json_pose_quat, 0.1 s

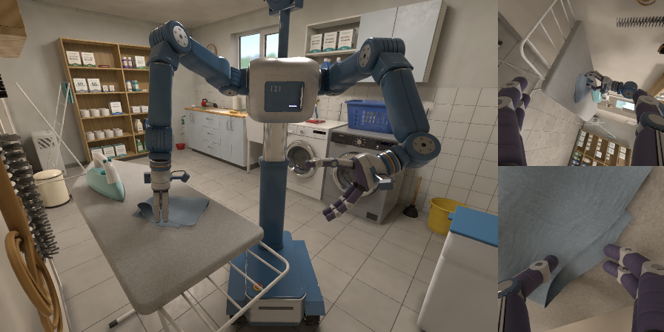R 523 -416 912, 1 -10 -100, 95 31 -2, 57, tips 0 -38 145, 12 36 147, -12 36 147. L 651 37 1052, 5 -91 -40, 1 -40 92, 126, tips 0 76 146, 12 -74 147, -12 -74 147. Camera 1152 -136 1296, -94 -1 -34, -1 100 0
{"right": {"position": [0.523, -0.416, 0.912], "rotation": [0.035, 0.587, 0.808, -0.036], "gripper": 0.057, "thumb": [0.000, -0.038, 0.145], "index": [0.012, 0.036, 0.147], "middle": [-0.012, 0.036, 0.147]}, "left": {"position": [0.651, 0.037, 1.052], "rotation": [0.546, 0.837, 0.019, 0.018], "gripper": 0.126, "thumb": [0.000, 0.076, 0.146], "index": [0.012, -0.074, 0.147], "middle": [-0.012, -0.074, 0.147]}}

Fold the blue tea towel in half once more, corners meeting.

{"right": {"position": [0.524, -0.415, 0.905], "rotation": [0.036, 0.586, 0.808, -0.035]}, "left": {"thumb": [0.000, 0.075, 0.145], "index": [0.012, -0.073, 0.147], "middle": [-0.012, -0.073, 0.147]}}
